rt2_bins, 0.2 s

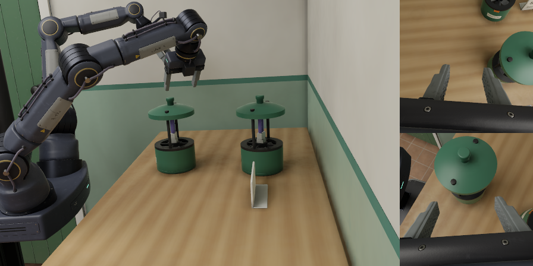R 535 6 319, -23 57 -79, 93 37 0, 80. L 480 328 364, 53 -22 -82, -38 -92 0, 46. Camera 616 -1289 526, -2 96 -27, 100 0 -8

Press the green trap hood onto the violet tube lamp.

0 128 127 129 128 128 128 70 128 128 128 128 128 128 147
